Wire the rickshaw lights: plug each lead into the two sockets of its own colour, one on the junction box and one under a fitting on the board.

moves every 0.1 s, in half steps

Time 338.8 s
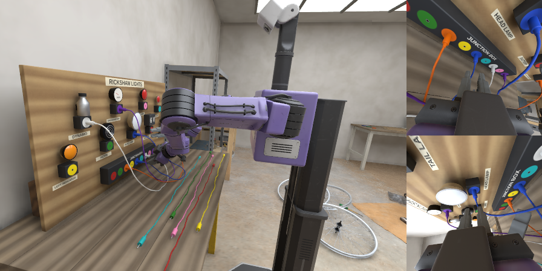C513 R439556482409510460507599507017e536518566 L442588474432554549514444581019e483514375

R560522535520526467500e516434507 L616502471488470492500
R553528549520526467500 L618502470486466491500
R548532556522528467500 L620500470486462491500
R544532556522528467500 L620500468486462491500
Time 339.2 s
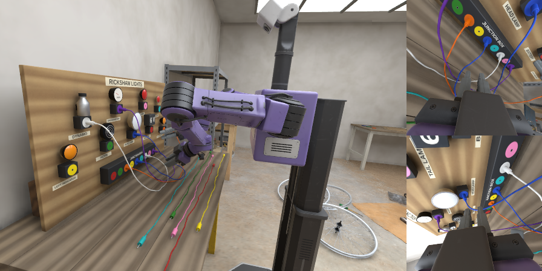C513 R449560489408531477528595516017e539507567 L463588469427560532495449586019e482510383

R542534559522528467500 L620500466486462491500
R540534559520528467500 L618500460484462491500e510486592
R541534561520528467500 L614500447484462491500
R541534561520528467500 L605498432484462491500
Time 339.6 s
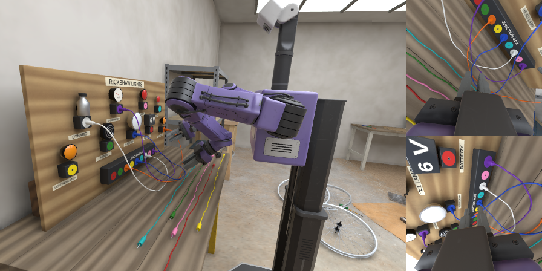C513 R457566500414550497549585520017e540500567 L483588462425566509473458586019e483507398

R541532561520528467500 L584498410486460491500
R541532561522528467500e496474489 L562496390486460491500
R541532561522528467500 L530498376486460491500
R541532561522528467500 L503498371484462491500
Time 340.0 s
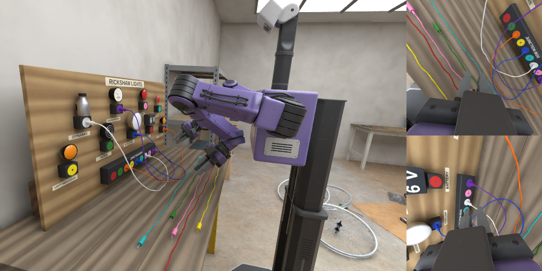C513 R464572511426565518568571520017e540495565 L496587444430570486451467581019e484505400

R543532561520528469500 L479498374484462491500e489492406
R543530561520528469500 L467496376486462491500
R545530560520528467500 L459496378486462491500
R542526559520528467500 L457496378486462491500
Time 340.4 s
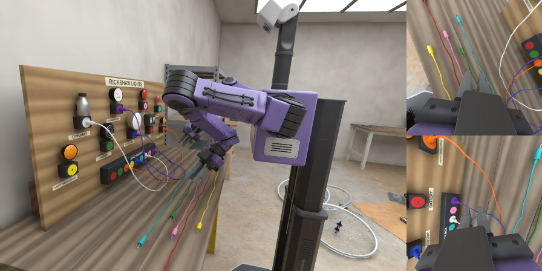C513 R472577521444574537583554515017e538492562 L491586421439572465432476570019e483503382

R545526560520530467500 L461498377486464491500
R545526560522528469505 L465498376486464491503
R547526560522528469500 L471498375486462491500e535490399
R546526558520528467500 L477500376486462491500e540494402
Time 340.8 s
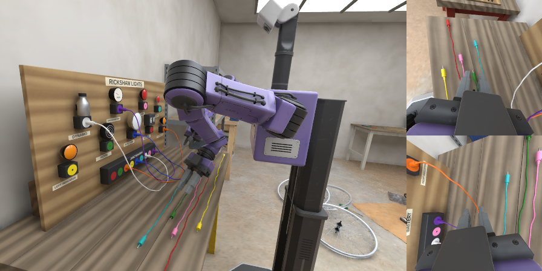C513 R480582532467577555593535506022e535490559 L484586399454571447417486554022e488500362

R546524558520528467500 L474504379484462491500e540498413
R546524556520528467500 L463508385484462491500
R546524556520528469500 L442514404484462491500
R544524556520526469500 L425520423486462493500
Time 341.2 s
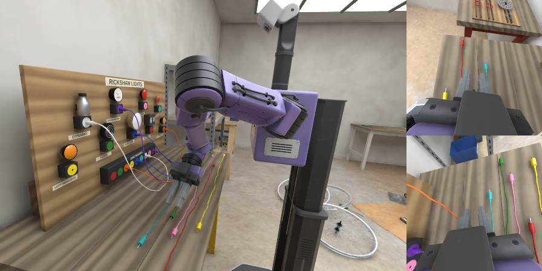C513 R489587543493573568598516492022e531490555 L478587379472568432406495534022e494500349

R547530562518526470500 L411528444489468494500
R549534564517524472500 L411534461491476496500
R544540555511516482500 L427536474
R531538541506508491500 L450534485498496498500
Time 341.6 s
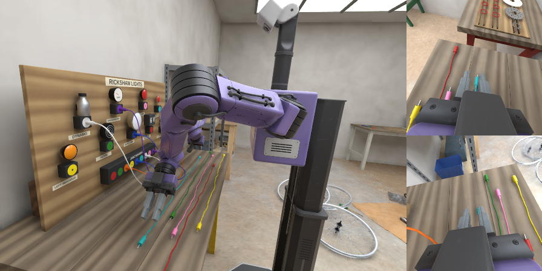C513 R497593553515565574598501479022e527494553 L463593371486564425402500518022e492504351

R519528523 L474524493
hold
hold
R500500500
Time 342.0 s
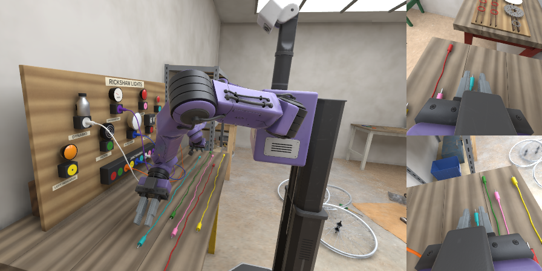C513 R499596556517564575598500478022e527496554 L460596370486564425402501518022e491506352

hold
R500504500 L500504500
R500524500500502500500 L500524500500498500500
R500546500e485540499 L500546500
R500556500 L500556500500498500500
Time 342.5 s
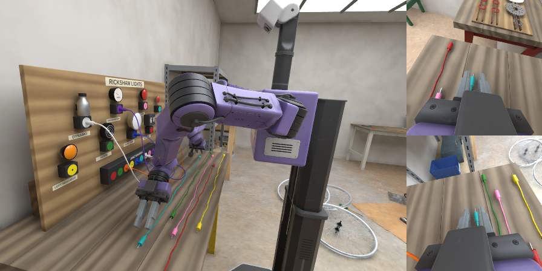C513 R499600556517564575597500477022e526499554 L460600370487564425402501518022e490509353

R498550500 L500552500
R500538500 L500538500
R502526500 L502526500
R502514500 L502514500
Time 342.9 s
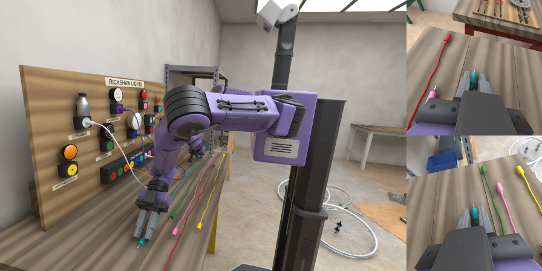C513 R499607556518564575597500477022e523505553 L460608370487564424401501517022e489514355

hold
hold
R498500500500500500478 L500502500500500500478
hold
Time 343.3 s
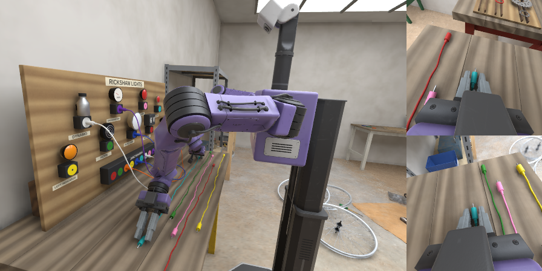C513 R499608556518564575597500477013e523506553 L460608370487564424401500517012e489514355

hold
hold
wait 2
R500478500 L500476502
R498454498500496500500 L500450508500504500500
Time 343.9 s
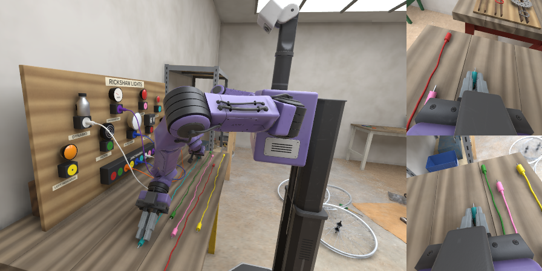C513 R499607556518564575597500477012e523505553 L460607370487564424402500517012e489514355

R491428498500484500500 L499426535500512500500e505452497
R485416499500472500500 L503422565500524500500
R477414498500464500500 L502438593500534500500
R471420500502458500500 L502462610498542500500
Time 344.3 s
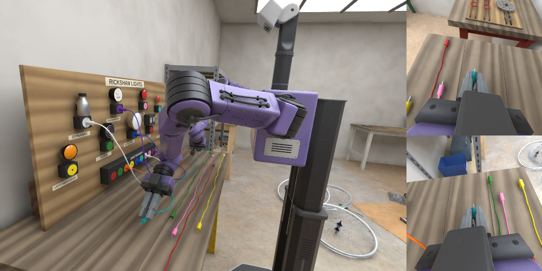C513 R497593556506565576600500491012e529494554 L460595379477564427404500530012e489505357

R465424497502456500500 L501482618498544500500
R462426495502456500500 L500492622500546500500
R460428494500458500500 L502496624502546500500e481500577
R460430492500458500500e554456514 L504498624502548500500e485504576
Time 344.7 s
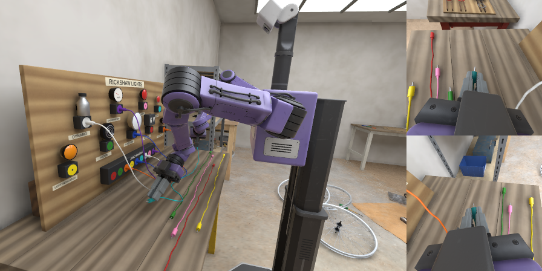C513 R490580555486564575598500519012e536482555 L460592401458564436416500555012e484503372

R458430492500456500500 L504496624500546500500e489504578
R458430492500456500500 L502496624500546500500
R458430492500456502500 L503496626500546500500
R457430490500456502500 L503498626500548500500
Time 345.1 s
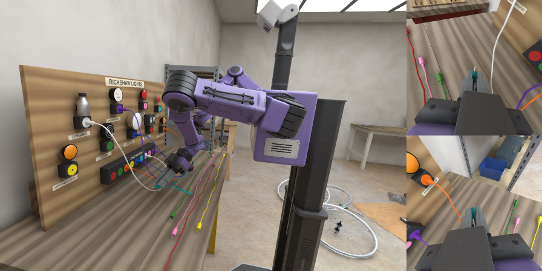C513 R482567554466564568590500544012e547476558 L460592424441564450435501576012e483504387

R457430488502456500500 L505496626502548500500
R457428488502456500500 L507496625502546500500
R457428488500456500500 L505496626502546500500e508508562
R457430490500456502500 L505496627500546500500e507516554
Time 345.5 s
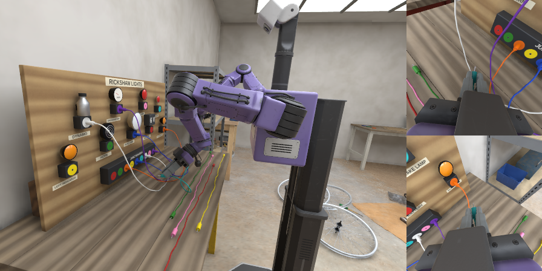C513 R475555552448564557574500567012e559473561 L461591446430564469460500592012e484504399

R455432491500456502500 L497496627500548500500e507518547
R453434491500458502500 L489498627500548500500
R449436490500458500500 L471498622502548500500
R445440489500456500500e532534528 L454498615502546500500
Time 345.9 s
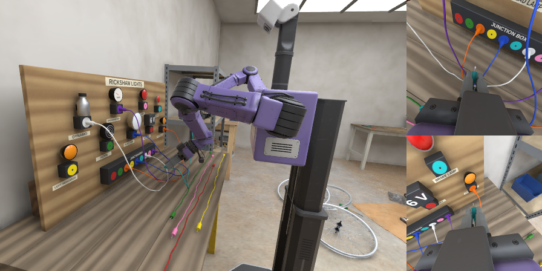C513 R466543550435564541553500584012e569474565 L460591469424564490488501599012e485507408

R439444492500456500500e520552537 L431500602502546500500
R434452497500456500500e503558536 L414502589500546500500
R423462503500462500500e479536518 L399504567500538502500
R416472507500470502500 L393504548502528502500
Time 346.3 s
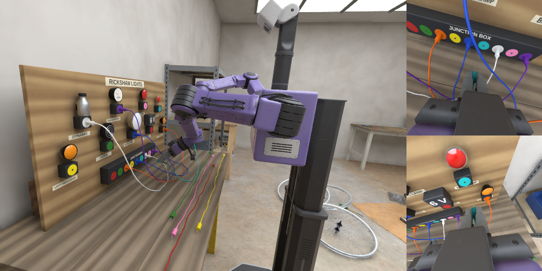C513 R455534549427564522529500596012e570482571 L446591486424564511515501599012e485513408

R422484507500482502500 L405504527
R438494506 L427502515502506500500
R466500505 L458500504
R486502503
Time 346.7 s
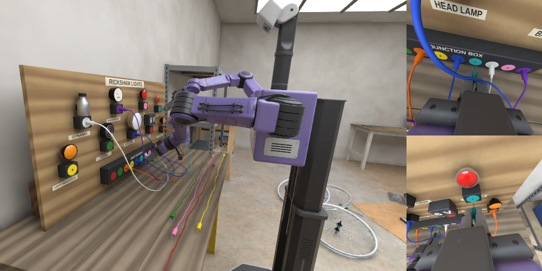C513 R443532551425564517522500598012e562481568 L433592491425564516522500598012e485517408

hold
hold
hold
hold
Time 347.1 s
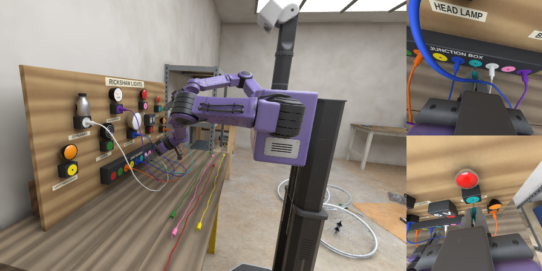C513 R442532551425564517522500598012e562481568 L432591490425564516521500598012e485517408

hold
hold
R502498500 L500500498
L498500498
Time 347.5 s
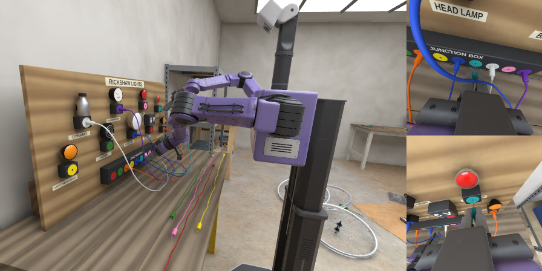C513 R442532551425564517522500598012e562481568 L432591490425564516521500598012e485517408

hold
hold
hold
R492500502 L495500503
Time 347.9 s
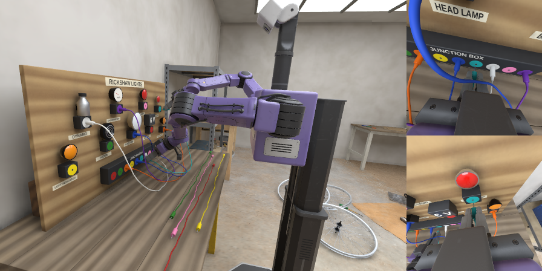C513 R442532551425564517522500598012e562481568 L432592490425564516521500598012e485517408

R484502503 L485500505
R475502505 L477500507
R471500506 L471500506
R467500507 L469500506
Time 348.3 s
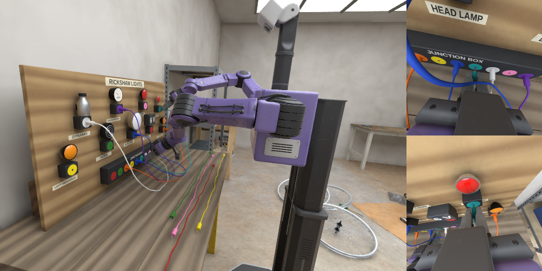C513 R439532552425564517522500598012e559481567 L429592491426565516521500598012e485518409

R463502507 L455498509
R459504508 L447498511
R459504510 L447500511
R465506509 L455502507
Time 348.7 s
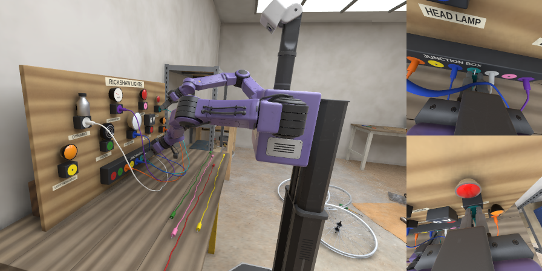C513 R437532552426565517522500598012e554481565 L427592492426566516521500598012e486520411

R469508508 L460504504
R484504503 L479502498
R502500500 L499496494
R504500499 L503496493e495490487
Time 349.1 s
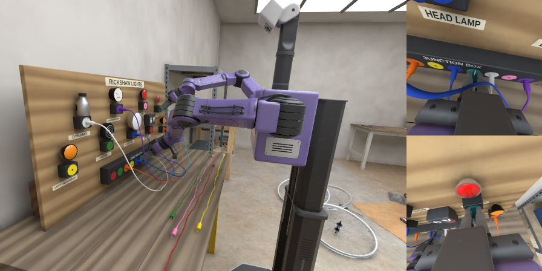C513 R437532552425565517522500598012e556480566 L426592492425564517522500598012e486519410

R504500497
R502500498
R502500498 L502498500
hold
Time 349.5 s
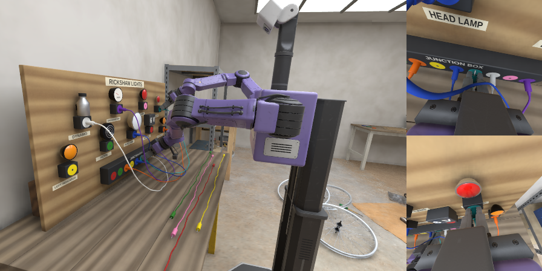C513 R437532552425564517522500598012e557481566 L426592491425564516521500598012e485519409

hold
hold
L502498502
L504498501
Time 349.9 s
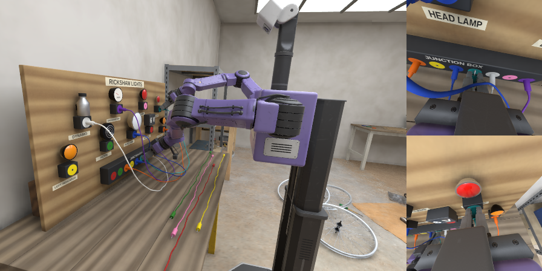C513 R437532552425564517522500598012e557481566 L427592492425564516521500598012e485519409

hold
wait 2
L502498500
L504498501498500500510
L504498501498500500505
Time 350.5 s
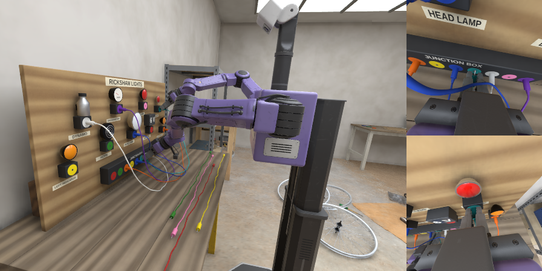C513 R437532552425564517522500598012e557481566 L427592492425564516521501598017e485519410

hold
hold
hold
L504498497502500500500
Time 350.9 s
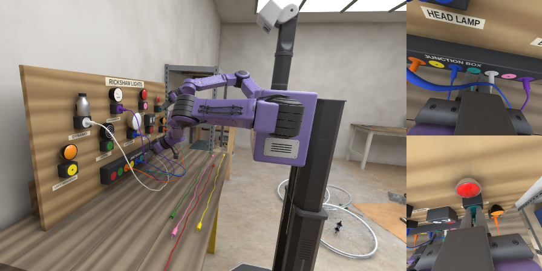C513 R437532552425564517522500598012e557481566 L427591492425564516521501598017e486519410

L507498496
L507498496
hold
hold
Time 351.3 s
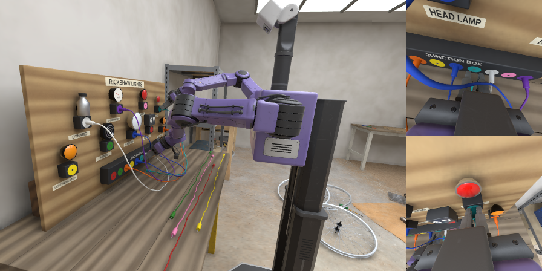C513 R437532552425564517522500598012e557481566 L428591492425564516521500598017e485518409

hold
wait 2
L500500498
hold
hold
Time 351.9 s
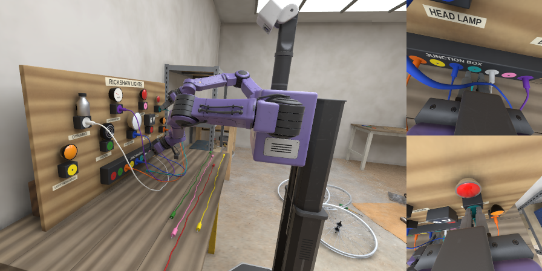C513 R437532552425563517522500598012e557481566 L428592491425564516521500598017e485519409

hold
L502498500500500500483
hold
hold
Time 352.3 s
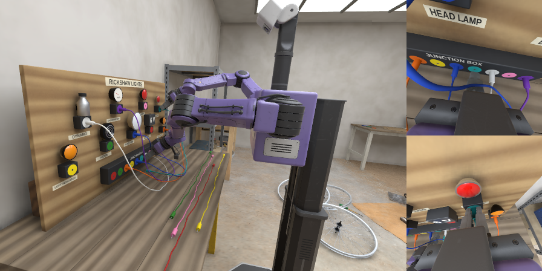C513 R437532552425563517522500598012e557481566 L428591491425564516521500598000e485518409

hold
R498500500 L494500501
R488500502 L484500501
R478502504 L474500503
R469502506 L469502506
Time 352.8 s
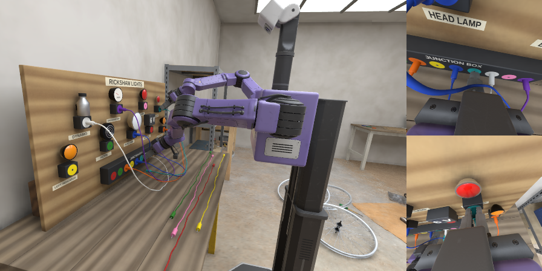C513 R437532552425565516522500598012e556481566 L426591492425564516521500598000e485519410

R463504509 L471504506
R463504508 L476510503
L480514502
L480516502
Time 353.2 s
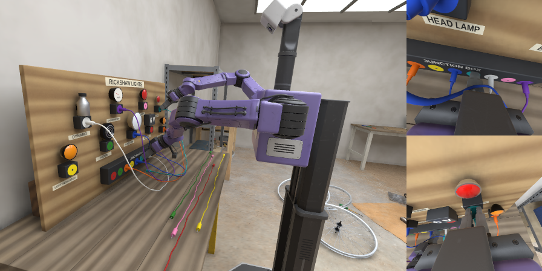C513 R436532552426566516522500598012e554480565 L425591492425564516521500598000e486521411

R473502506 L487514498
R484502503 L501510496
R492500502 L507508495
L507504496
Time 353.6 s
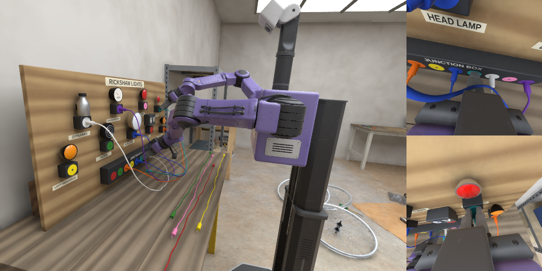C513 R436532552426565517522500598012e556480565 L426591492425564516521500598000e485519410

hold
R490500502 L500500500
L498502500
hold
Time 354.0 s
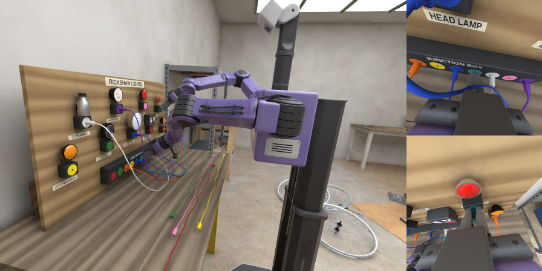C513 R436532552426565517522500598012e556480566 L426591492425564516521500598000e485519410

hold
hold
L495504503
R492500502
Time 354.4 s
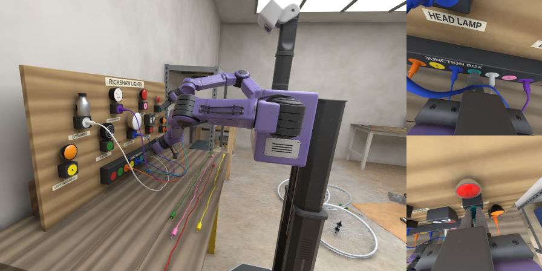C513 R436532552426565517522500598012e556480566 L426591492425564516521500598000e486519410

hold
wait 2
R498500500 L502502500
R504500499 L504502499
R506500499
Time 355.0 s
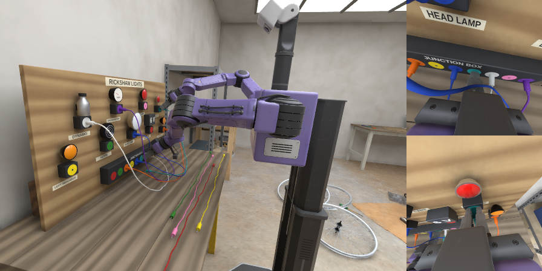C513 R436532552425564517522500598012e557480566 L426592492425564516521500598000e486519410

hold
L502498498
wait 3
L502498500
L504496499
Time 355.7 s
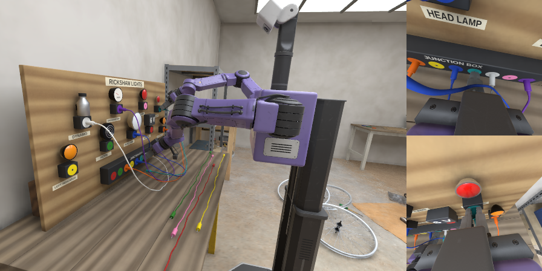C513 R436532552425563517522500598012e557481566 L426592492425564516521500598000e485519410

L506494499
hold
hold
hold
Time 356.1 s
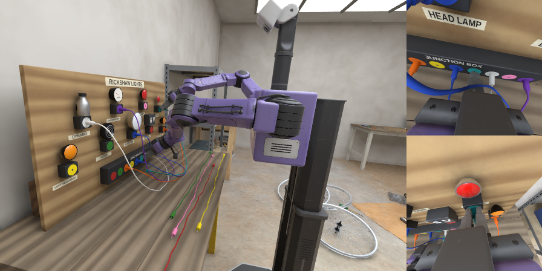C513 R436532552425563517522500598012e557481566 L427591492425564516521500598000e485518410

L531486494500500500522
L564474485500502500500e493466475
L596472481500508500500e491458465
L600484480500516500500
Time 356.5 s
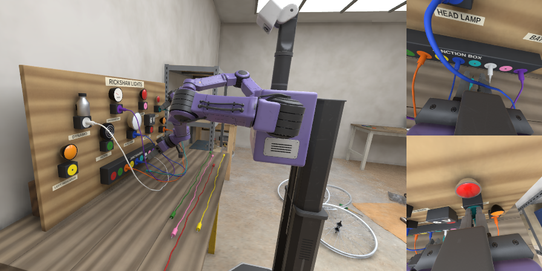C513 R436532552424563517522500598012e557481566 L436588490425564517523500597022e484514406

L543514491500522500500
L475540505500524500500
L437550513500518500500
L442540514500512500500
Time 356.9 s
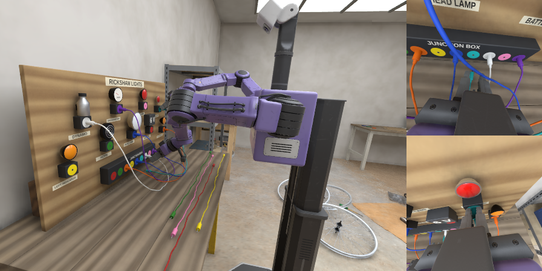C513 R436532552425563517522500598012e557480566 L437593490428564527535500594022e483516402

L467522509
hold
hold
hold
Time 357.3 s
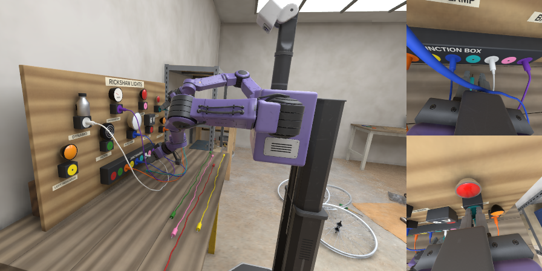C513 R436532552424563517522500598012e557480566 L432596491429564529537500593022e484519403

L500524498
L500548500
L502558500e506544509
L502548500
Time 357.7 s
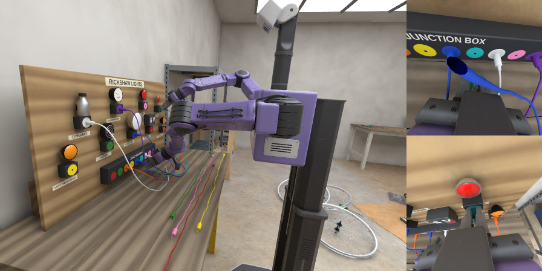C513 R436532552424563517522500598012e557480566 L432604491429564528537500593022e484523405

L502536500
L502524500
L502512500
hold
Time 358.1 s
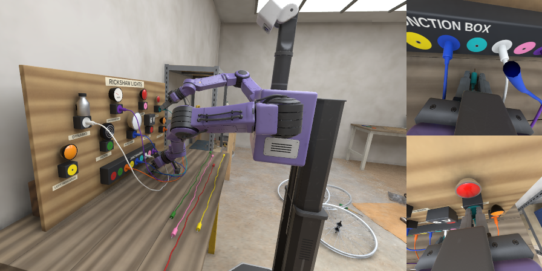C513 R436532552424563517522500598012e557481566 L432608491429564528537500593022e485527406

hold
L502500500500500500478
hold
hold
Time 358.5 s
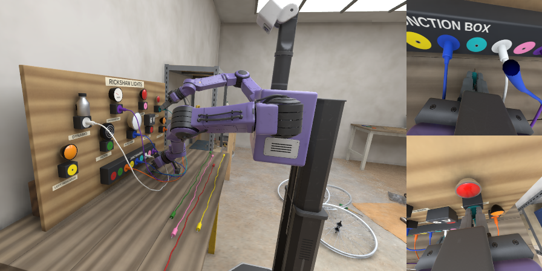C513 R436532552424563517522500598012e557481566 L432608491429564529537500593012e485528406

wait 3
L509480496
L517456495
L527424493500494500500
L537404491500490500500e491432485
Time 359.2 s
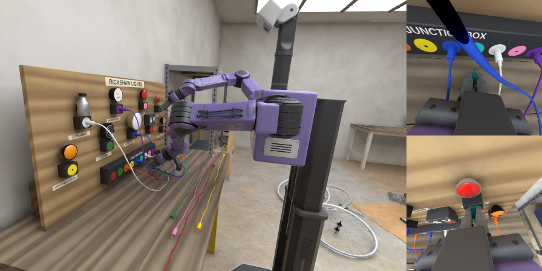C513 R436532552424563517522500598012e557481566 L434602490429564528537500593012e484522404

L549394488500486500500e497422486
L551396488498484500500e502422491
L531424494498484500500e505446505
L502456500498484500500
